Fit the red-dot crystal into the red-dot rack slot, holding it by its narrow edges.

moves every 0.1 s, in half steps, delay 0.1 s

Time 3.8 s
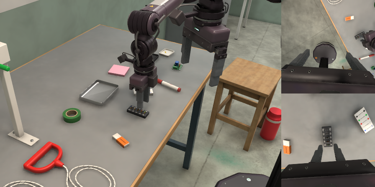C534 R507653459503600498548500588033e545565519 L539589407500600500456500590110e618497390

R500530500500502500500e494496483
R500524500e496498487
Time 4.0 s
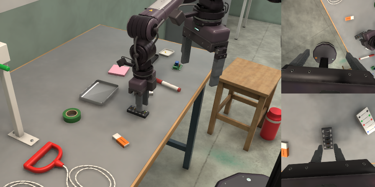C534 R507656458503600499548499588033e544565517 L539589407500600500456500590110e618497390

R502516499e499506492
R503510501e500510494
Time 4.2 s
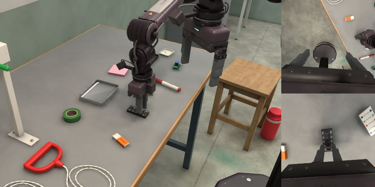C534 R507659458503600499549500587021e544564517 L539590407500600500456500590110e618497390

R503504501e497504490
hold
